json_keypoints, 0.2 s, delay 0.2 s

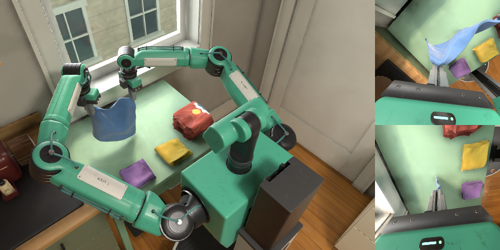R 666 19 1012, -1 1 -100, -100 -3 1, 3. L 672 217 1039, 2 -6 -100, -75 -66 3, 4. Base. Camera -249 470 1912, 51 -44 -74, -64 -77 1
{"right": {"points": [667.4, 17.5, 1131.9, 677.8, 19.4, 1011.8, 654.5, 18.8, 1012.1]}, "left": {"points": [669.7, 223.7, 1159.0, 662.7, 208.7, 1039.5, 680.7, 224.5, 1038.9]}, "base": [0.0, 0.0, 0.000]}

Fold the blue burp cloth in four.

{"right": {"points": [669.1, 26.1, 1144.8, 681.0, 16.9, 1025.1, 655.7, 16.7, 1025.3]}, "left": {"points": [669.6, 225.7, 1152.3, 659.5, 209.4, 1033.1, 678.0, 227.4, 1031.9]}}
